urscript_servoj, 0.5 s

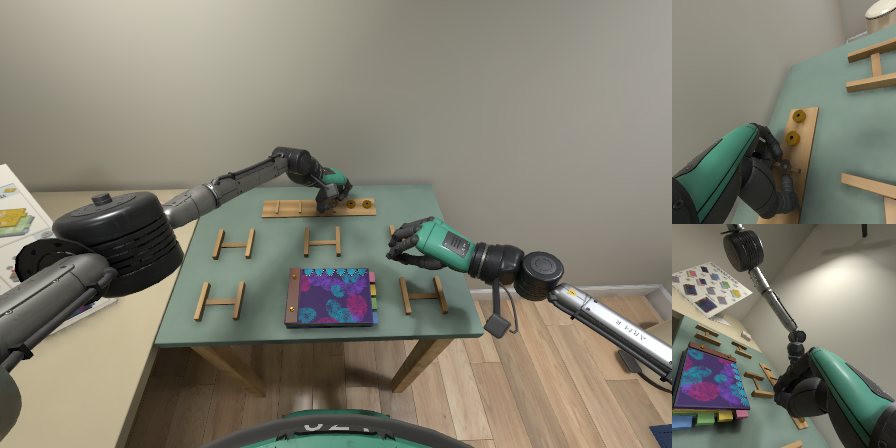R joints -5 56 -22 116 -57 24 98, 400 -113 110, 34 54 -77, 40 66 64, 0, tips 15 41 124, 22 51 125, 4 50 125, -13 51 122, -27 53 109. L joints 66 8 -80 40 81 -39 -22, 624 5 8, 0 1 -100, -68 73 1, 18, tips 17 -24 106, 17 -70 107, 6 -44 74, -10 -40 66, -22 -39 60. Torso joints 333. Base. Head 0 48. Camera 98 0 565, 64 0 -77, 0 -100 0
servoj([-0.0884, 0.9815, -0.3884, 2.0256, -0.9921, 0.4235, 1.7062]) # right
rq_move(255) # right
set_thumb([0.015, 0.041, 0.124]) # right
set_index([0.022, 0.051, 0.125]) # right
set_middle([0.004, 0.050, 0.125]) # right
set_ring([-0.013, 0.051, 0.122]) # right
set_little([-0.027, 0.053, 0.109]) # right
servoj([1.1440, 0.1442, -1.3878, 0.7017, 1.4055, -0.6749, -0.3851]) # left
rq_move(208) # left
set_thumb([0.017, -0.024, 0.106]) # left
set_index([0.017, -0.070, 0.107]) # left
set_middle([0.006, -0.044, 0.074]) # left
set_ring([-0.010, -0.040, 0.066]) # left
set_little([-0.022, -0.039, 0.060]) # left
set_torso([0.333])
set_base([0.000, 0.000, 0.0000])
set_head([-0.0016, 0.8336])

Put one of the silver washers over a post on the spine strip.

set_thumb([0.016, 0.045, 0.123]) # right
set_index([0.021, 0.047, 0.124]) # right
set_middle([0.004, 0.049, 0.125]) # right
servoj([1.1425, 0.1538, -1.3917, 0.7190, 1.3984, -0.6740, -0.3720]) # left
rq_move(233) # left
set_thumb([0.018, -0.029, 0.106]) # left
set_index([0.018, -0.061, 0.107]) # left
set_middle([0.007, -0.044, 0.074]) # left
set_ring([-0.010, -0.041, 0.066]) # left
set_little([-0.021, -0.039, 0.059]) # left
set_base([0.000, 0.000, 0.0001])
set_head([-0.0046, 0.8327])
